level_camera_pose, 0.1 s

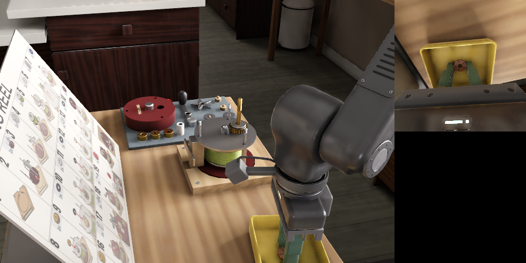R 141 498 466, 0 100 1, -5 -1 100, 27. Camera 515, 0 53 85, 100 -1 0
R535625367500600501495499600027

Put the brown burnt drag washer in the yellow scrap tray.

R535625367499600500495500600042
